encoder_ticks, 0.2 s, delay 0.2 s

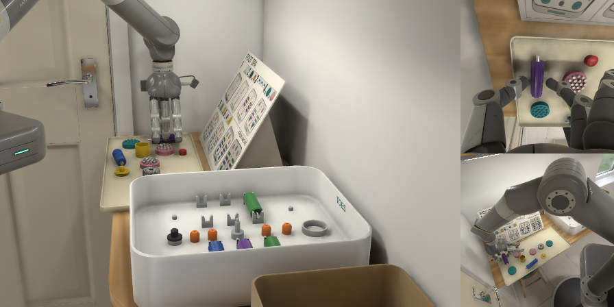R joints -96 49 -8 79 -12 63 116, 56 644 42, 2 -3 -100, 70 -71 4, 32, tips 0 -29 176, 30 121 160, 0 27 178, -30 125 157. Torso joints 758. Base. Camera 1129 -534 539, -55 77 -34, 81 58 0
957,2604,1961,2950,1916,2764,3366,32,0,-29,176,30,121,160,0,27,178,-30,125,157,758,0,0,2048

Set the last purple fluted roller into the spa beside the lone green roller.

958,2614,1963,2953,1922,2747,3370,21,0,-23,176,30,125,157,0,20,178,-30,125,156,758,0,0,2048
